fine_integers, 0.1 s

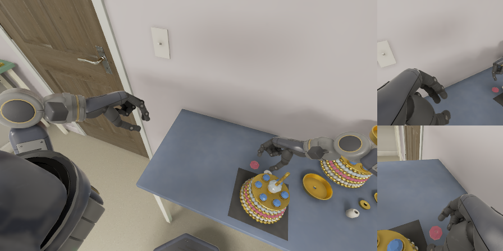R 475 -128 91, -29 29 -91, 70 71 0, 29, tips 15 16 124, 15 77 125, 6 44 74, -10 41 66, -21 39 60. L 342 262 283, 17 -54 -82, -94 17 -30, 19, tips 15 -30 124, 24 -64 125, 6 -64 125, -10 -40 66, -21 -40 59. Base. Camera 105 28 628, 60 23 -76, 36 -93 0
47529,-12769,9096,-10369,-25364,-2211,2927,1455,1607,12442,1550,7699,12547,594,4370,7415,-978,4056,6640,-2137,3868,5983,34178,26216,28266,17190,-22350,8240,1943,1506,-2961,12393,2423,-6383,12533,586,-6423,12498,-970,-4032,6578,-2094,-3955,5913,0,0,0

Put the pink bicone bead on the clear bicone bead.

48974,-11381,6026,-11412,-25028,-2336,2900,1462,1598,12443,1550,7695,12545,571,4391,7366,-981,4061,6645,-2116,3864,5986,34168,26196,28263,17188,-22352,8237,1949,1501,-2959,12390,2422,-6416,12540,586,-6428,12495,-972,-4032,6589,-2146,-3952,5846,7,5,1
